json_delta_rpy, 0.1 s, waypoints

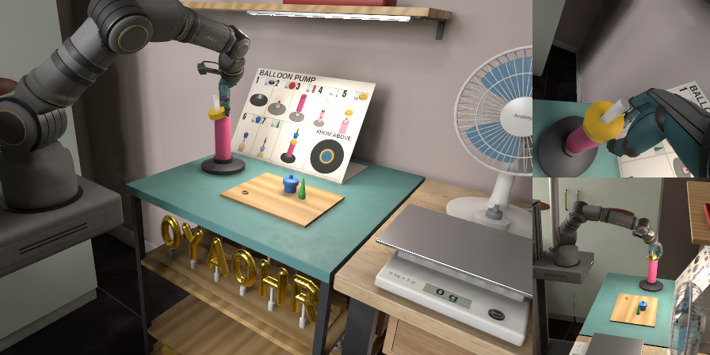R 552 -61 1055, -1 -1 -100, 71 70 -1, 29, tips 7 19 103, 18 68 107, 3 54 104. Base. Camera -267 -778 1300, 76 53 -38, 58 -81 5

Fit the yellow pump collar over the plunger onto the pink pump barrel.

{"arm": {"position": {"x": -0.3, "y": 3.1, "z": -3.4}, "rotation": {"roll": -0.1, "pitch": 0.1, "yaw": -43.9}, "grip": 0.00, "thumb": {"thumb_x": 6.4, "thumb_y": 19.8, "thumb_z": -4.3}, "index": {"index_x": 0.1, "index_y": -12.0, "index_z": -3.4}, "middle": {"middle_x": 0.2, "middle_y": -11.1, "middle_z": -1.2}}, "base": {"forward": 0.2, "left": 1.0, "turn_left": 0.0}}
